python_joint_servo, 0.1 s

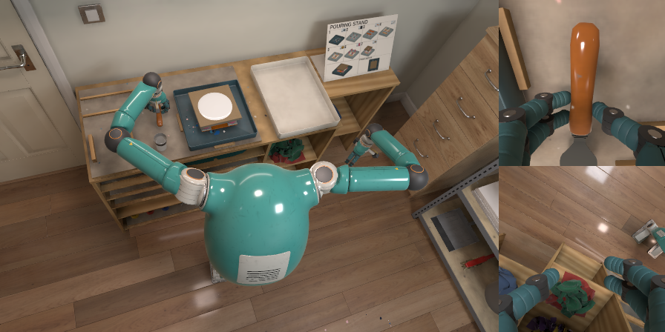R joints 120 126 -124 116 93 -65 -125, 303 -528 39, 1 1 -100, -71 70 0, 48, tips 0 -33 145, 12 32 146, -12 32 146. L joints 80 76 -55 86 -95 83 123, 571 378 75, 12 0 -99, -8 100 -1, 20, tips 0 18 145, 12 -19 146, -12 -19 146. Torso joints 425. Base. Camera -438 237 1476, 44 -16 -88, -11 -99 13
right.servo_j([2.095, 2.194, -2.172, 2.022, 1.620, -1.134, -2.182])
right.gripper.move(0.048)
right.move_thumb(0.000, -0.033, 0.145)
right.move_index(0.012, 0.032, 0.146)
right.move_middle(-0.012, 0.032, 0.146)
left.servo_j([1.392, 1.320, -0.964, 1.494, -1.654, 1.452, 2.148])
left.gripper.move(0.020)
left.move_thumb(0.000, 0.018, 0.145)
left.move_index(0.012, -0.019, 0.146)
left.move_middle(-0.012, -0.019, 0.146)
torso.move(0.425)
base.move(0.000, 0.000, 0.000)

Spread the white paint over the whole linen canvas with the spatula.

right.servo_j([2.097, 2.200, -2.165, 2.024, 1.621, -1.140, -2.184])
left.servo_j([1.499, 1.339, -0.976, 1.521, -1.600, 1.538, 2.163])
left.gripper.move(0.005)
left.move_thumb(0.000, -0.004, 0.134)
left.move_index(0.012, -0.001, 0.139)
left.move_middle(-0.012, 0.000, 0.139)
torso.move(0.423)
